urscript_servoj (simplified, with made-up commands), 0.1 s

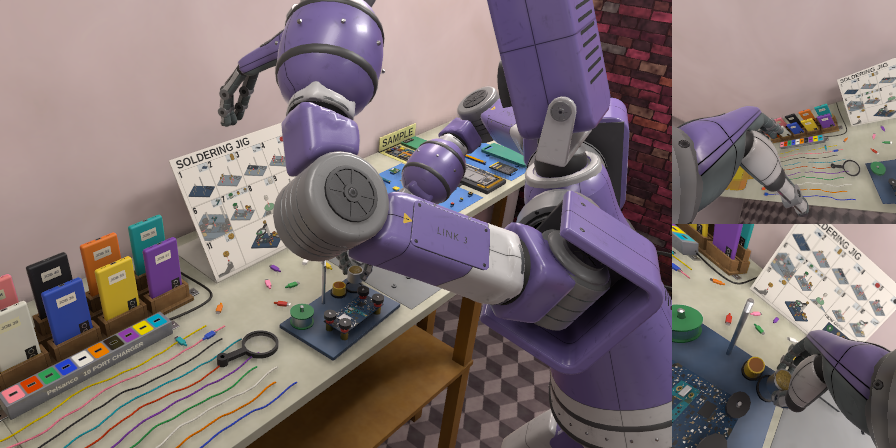R joints 101 60 -116 124 24 -71 107, 434 -240 51, 0 0 -100, 94 -34 0, 28, tips 15 26 124, 24 70 125, 6 69 125, -10 42 56. L joints 138 34 -63 98 -97 111 -120, 465 111 540, 0 0 -100, -100 0 0, 96, tips 15 12 123, 21 -106 124, 4 -106 125, -13 -107 122. Torso joints 464. Base. Camera 111 870 877, 27 -81 -52, -94 -34 3
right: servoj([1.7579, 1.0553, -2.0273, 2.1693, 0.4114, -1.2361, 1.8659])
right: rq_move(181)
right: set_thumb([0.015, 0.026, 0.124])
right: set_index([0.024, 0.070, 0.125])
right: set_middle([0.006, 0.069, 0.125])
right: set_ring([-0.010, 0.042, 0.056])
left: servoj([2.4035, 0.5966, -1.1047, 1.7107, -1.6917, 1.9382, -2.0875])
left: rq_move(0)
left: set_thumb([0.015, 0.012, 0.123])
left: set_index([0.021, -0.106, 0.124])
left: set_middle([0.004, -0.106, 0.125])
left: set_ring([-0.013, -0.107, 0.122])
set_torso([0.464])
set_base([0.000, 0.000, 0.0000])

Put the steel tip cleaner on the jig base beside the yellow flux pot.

right: servoj([1.7416, 1.0263, -2.0196, 2.1487, 0.4121, -1.2448, 1.8850])
right: rq_move(219)
right: set_thumb([0.016, 0.045, 0.119])
right: set_index([0.023, 0.060, 0.123])
right: set_middle([0.006, 0.061, 0.122])
right: set_ring([-0.010, 0.041, 0.057])
left: servoj([2.4037, 0.5970, -1.1038, 1.7109, -1.6910, 1.9382, -2.0874])
